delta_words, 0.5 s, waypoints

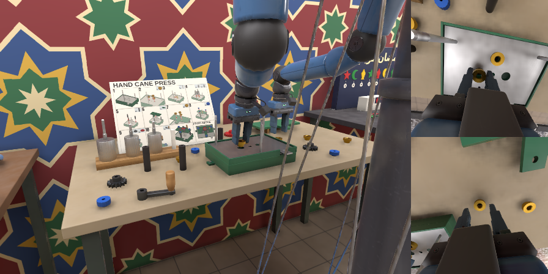R 303 282 1025, 0 100 0, 92 0 39, 46. L 114 256 819, -7 99 16, 92 0 39, 31. Base. Camera 337, -1 29 96, 100 2 0

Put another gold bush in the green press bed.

R right 0 L right 1 down 3 close 31 B500500500
